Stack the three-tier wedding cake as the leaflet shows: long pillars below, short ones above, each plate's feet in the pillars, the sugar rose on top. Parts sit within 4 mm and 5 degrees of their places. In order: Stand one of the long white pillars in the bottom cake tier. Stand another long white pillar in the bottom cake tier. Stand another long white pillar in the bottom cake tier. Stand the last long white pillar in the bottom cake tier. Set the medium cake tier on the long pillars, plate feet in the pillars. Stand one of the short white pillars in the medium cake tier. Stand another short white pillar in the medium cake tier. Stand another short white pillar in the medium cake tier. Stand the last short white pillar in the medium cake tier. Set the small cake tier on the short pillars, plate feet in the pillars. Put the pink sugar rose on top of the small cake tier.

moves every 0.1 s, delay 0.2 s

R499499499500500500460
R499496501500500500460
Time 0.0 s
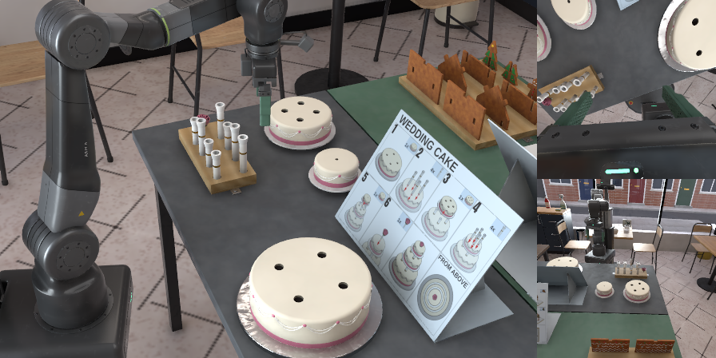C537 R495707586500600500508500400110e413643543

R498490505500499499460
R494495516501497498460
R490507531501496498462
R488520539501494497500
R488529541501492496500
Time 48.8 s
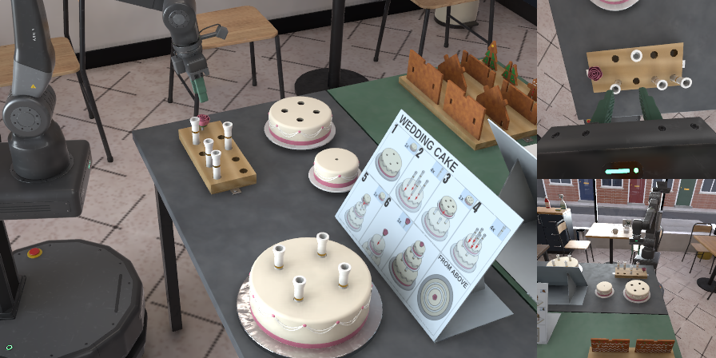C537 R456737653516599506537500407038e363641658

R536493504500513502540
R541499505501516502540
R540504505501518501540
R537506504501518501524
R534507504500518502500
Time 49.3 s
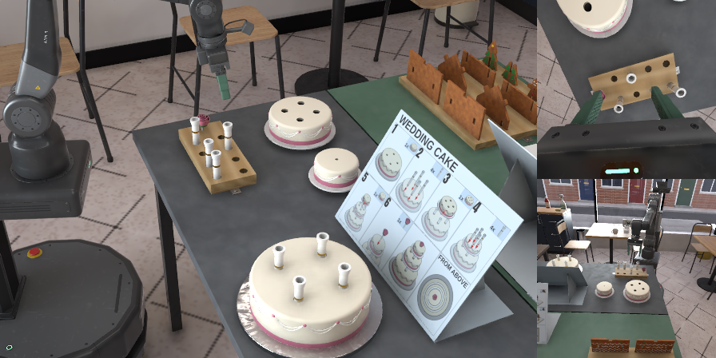C537 R472734655514599504516502401087e375644659

R532508503500518502500
R530509503501517501500
R529509503501517501500
R529509503500518501500
R529510504500518501500
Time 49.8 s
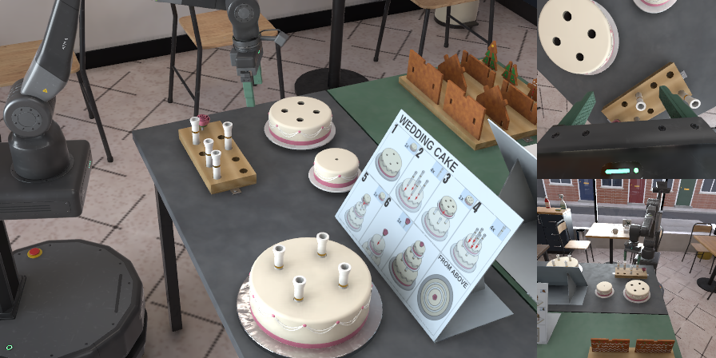C537 R493740657511599500478502402100e398653663

R528511504501518501500
R528512503501518501500
R529512503501517501500
R530514504501517501500
R530515504500518502500
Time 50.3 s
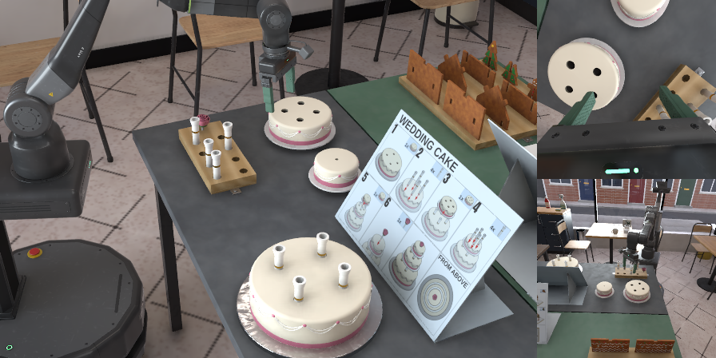C537 R509746659507600498447502416100e415665665

R531517504500518502500
R532520504501517501500
R532525504501516501500
R529527503501515501500
R519523502500510501500
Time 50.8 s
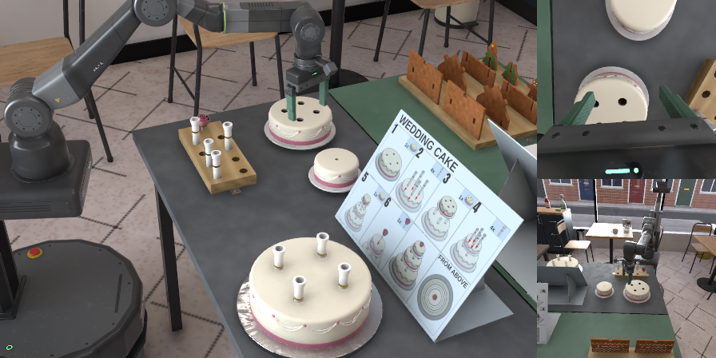C537 R527757662503600497422500438100e434685668

R508516501500506500500
R502507501
hold
hold
R499505500
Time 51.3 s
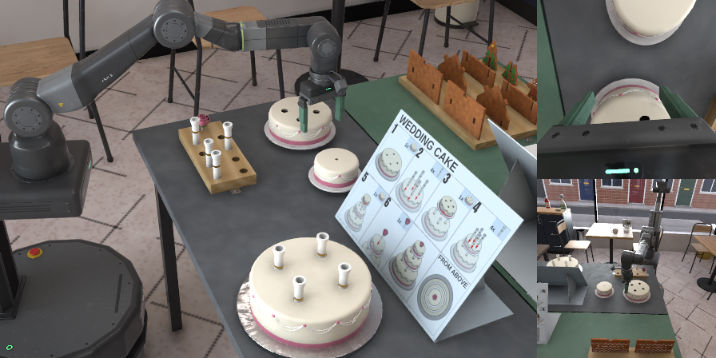C537 R533765662501600497415500447100e440695668

R499510499
R499516496
R500521494
R499526495
R499528497
R499522498
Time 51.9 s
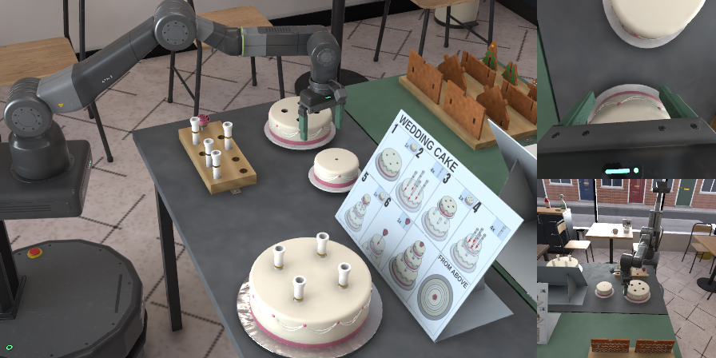C537 R533774661501600497415500447100e441697668

R499515499
R499507499
hold
hold
hold
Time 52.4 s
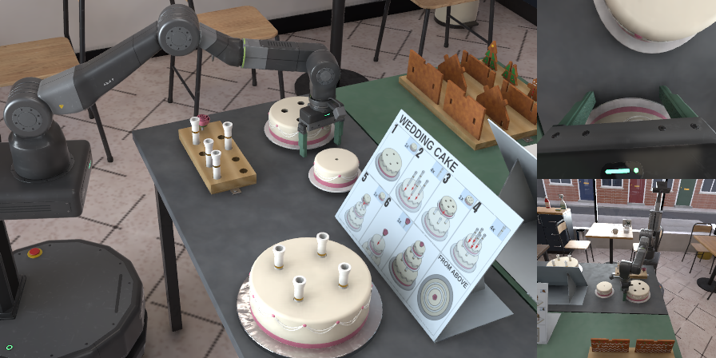C537 R533783660501600497415500447100e442700668

hold
R499499503
R497499506
R493498509500502500500
R490498511500504500500
R487499515500505500500
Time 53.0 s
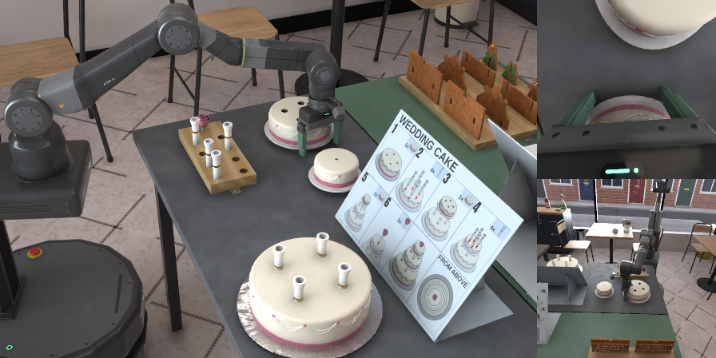C537 R532783662502600497415500448101e441698669

R484499520500506500500
R483499521500507500500
R483499521501507500500
R484499521501506500500
R485498521500506500500
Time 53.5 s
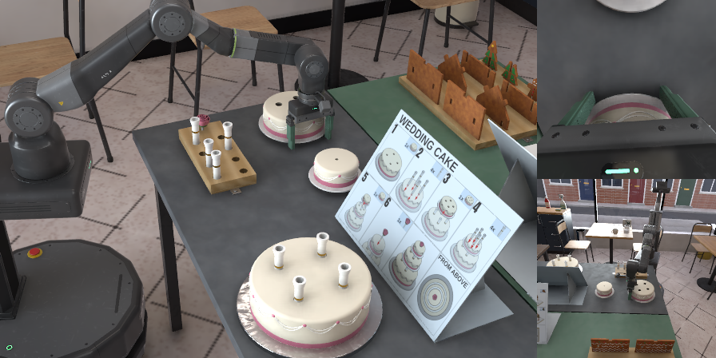C537 R524783670502600497409500458101e436691673

R485499522500507501500
R485499522501507501500
R485499522501506500500
R486499522500506500500
R486499522500506501500
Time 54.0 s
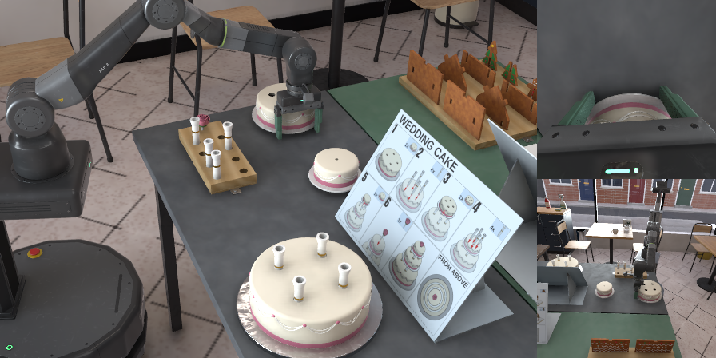C537 R518783680501600496405500468101e433687677

R487498521501506501500
R490498517501505500500
R493499513500503500500
hold
R498499503
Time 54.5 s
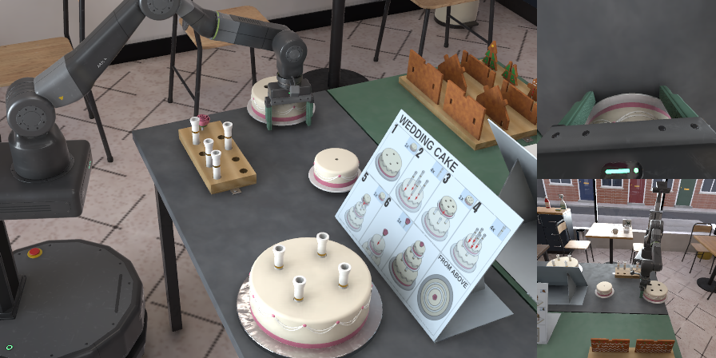C537 R512783689501600496402500479101e428683682

hold
hold
R499492498
R500485496501500500463
R500476496
R500471498
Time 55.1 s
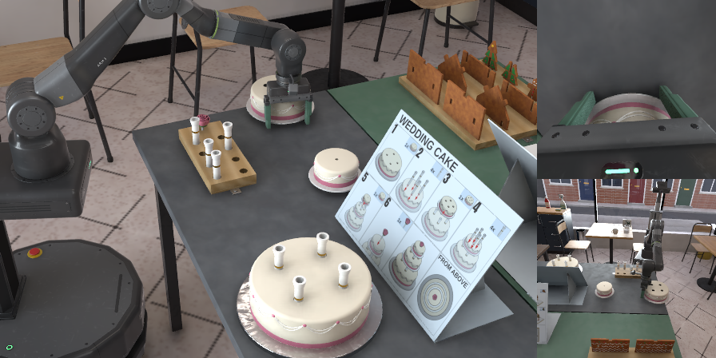C537 R511780690501600496402500479100e427681682

R500466500500500498500
R500463502500499495500
R498461504498494495500
R498461506494489496500
R497466508491486497500
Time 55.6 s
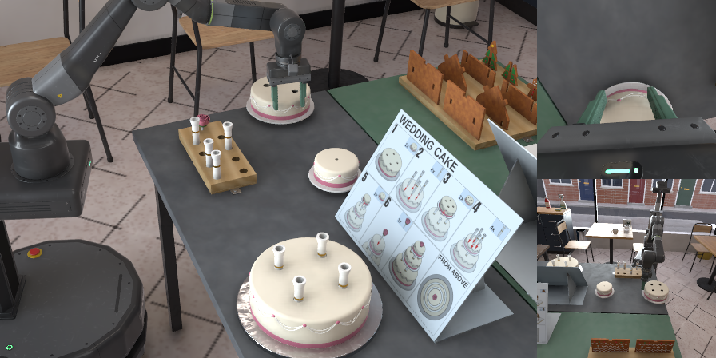C537 R512763690505600497403504477064e421673681

R496472509489485498500
R495476511488486499500
R495479512488486500500
R495482513488486501500
R494484514488486501500
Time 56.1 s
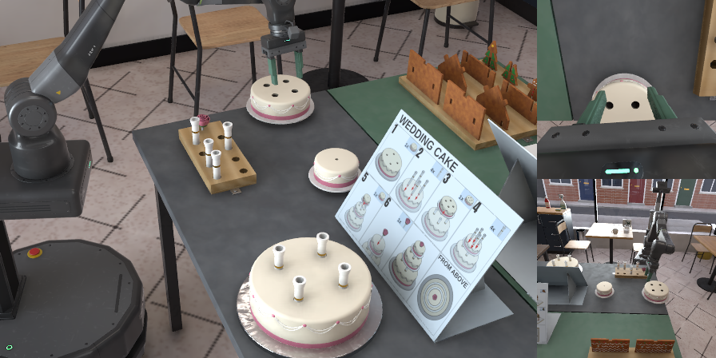C537 R510747695512597480412501452064e415670687

R494487515487486502500
R493489515487487502500
R494493515487487502500
R493494515487487503500
R493495515486488504500
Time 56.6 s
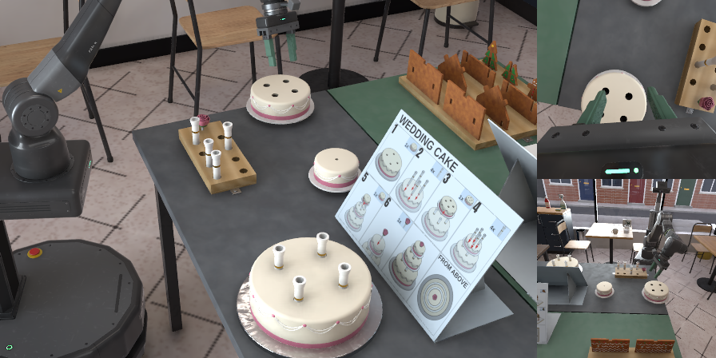C537 R507740703517591462428485432064e412671695

R494496515486488504500
R494498515486489504500
R493500515486489504500
R493501515485490504500
R494502515485490504500
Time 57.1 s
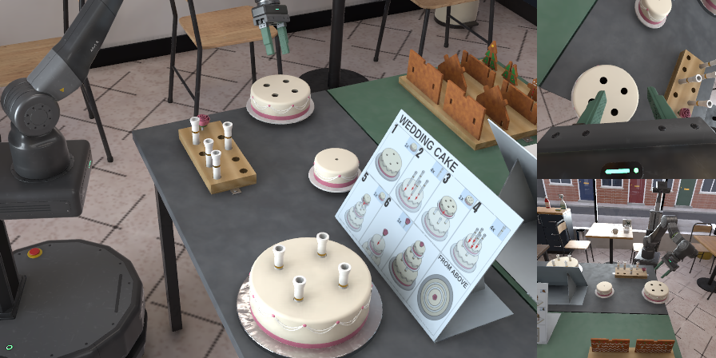C537 R504738712522579443447461425064e411676704

R495503515485490505500
R494503514485491505500
R494504514484492505500
R494505514484492505500
R494507515484492505500
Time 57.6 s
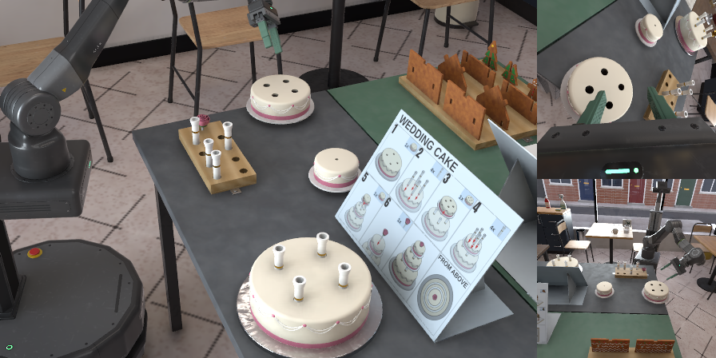C537 R501740721528563427465436432064e411684715

R494508514484493505500
R494510514483494505500
R495510514483494505500
R495512514483494505500
R494514513483495505500
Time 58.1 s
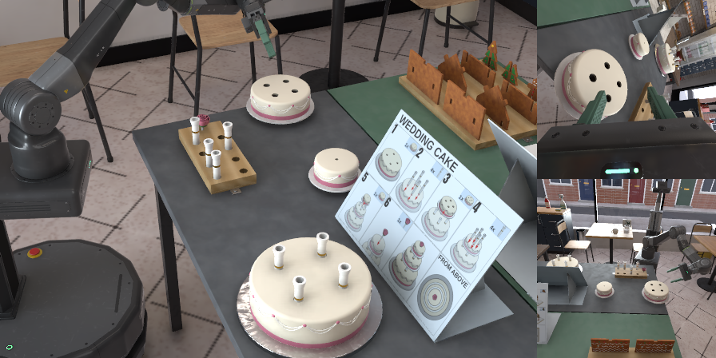C537 R498745730533540415481414452064e412696724

R495516513483496505500
R495518513482496505500
R496523511482497505500
R497528509483498504500
R498535504487499504500
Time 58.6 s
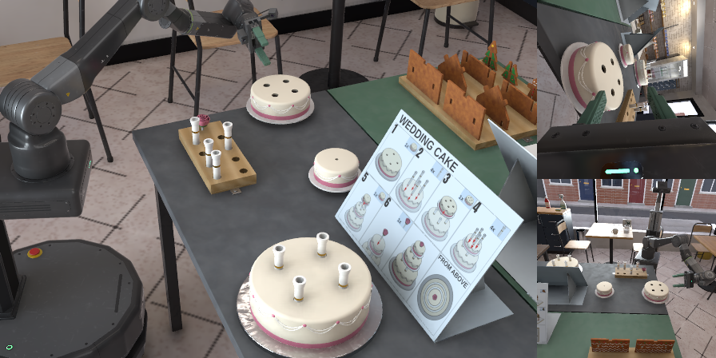C537 R496754738538514409493402482064e414713733

R499539500492500504500
R501531496496500503500
R501520494498500502500
R500509495
hold
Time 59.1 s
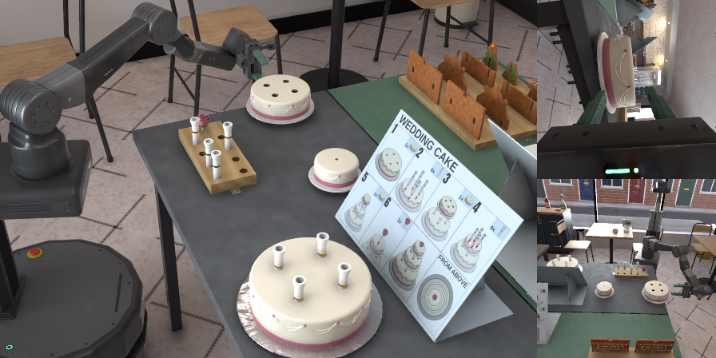C537 R496772739539500408500400500064e417729736

hold
hold
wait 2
R499498498
hold
hold
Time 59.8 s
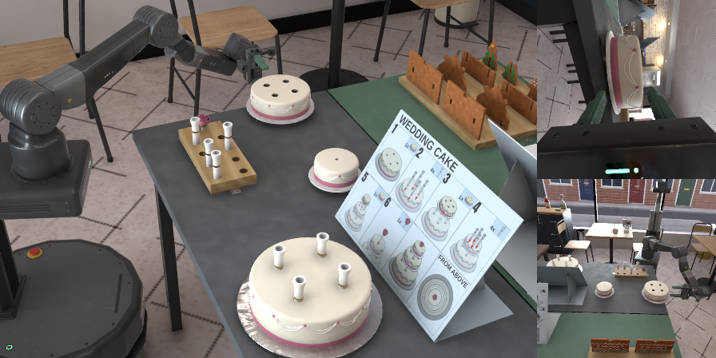C537 R496773738539500408501400500064e417730736

hold
R500499497
R501500494
R501499493
R502499494
R502499492
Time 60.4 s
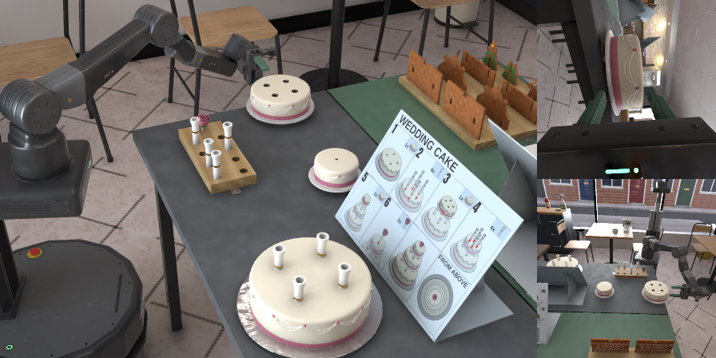C537 R496773736539500408501400500064e418728735

R503499490
R504499488
R504499487
R504498486
R505497486
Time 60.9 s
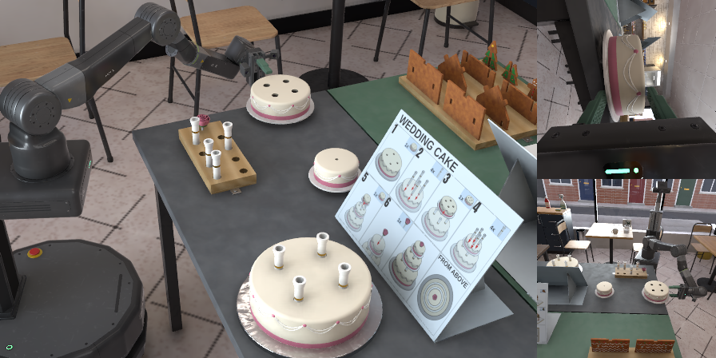C537 R499774731539500408501400500064e420726732

R504499487
R504499488
R504499488
R504499488
R503499490
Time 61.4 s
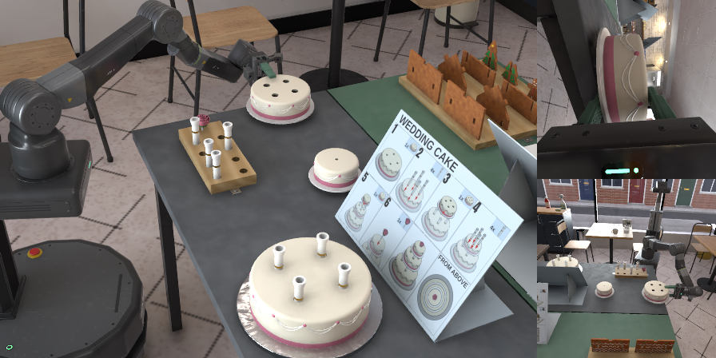C537 R502773724539500408501400500064e422722729

R502499492500500500485
R501499494
R500500496
hold
hold
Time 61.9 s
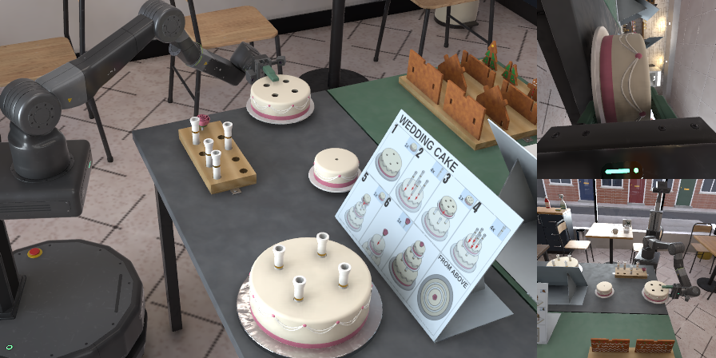C537 R503773721539500408500400500058e423721727

hold
hold
hold
R499496499499500500494
hold
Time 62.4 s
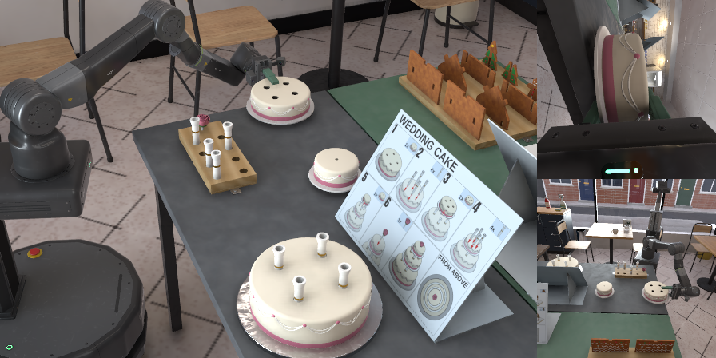C537 R503774721539501408501400499053e423721727

hold
R499493499
R499488499
R499481497
R500477494
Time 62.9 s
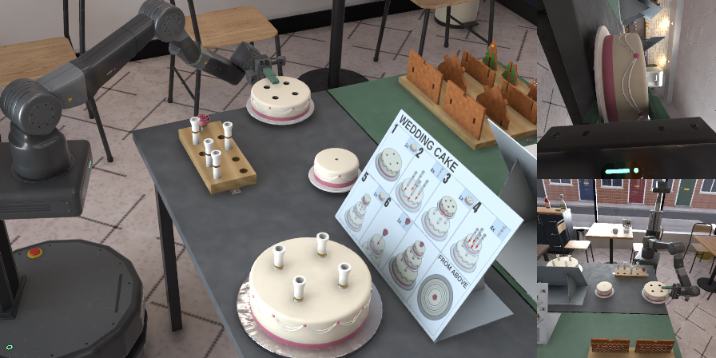C537 R503773721539502408502400498053e423720727

R501470485497500498500
R500466476
R500466465496501498500
R501469458
R502472452
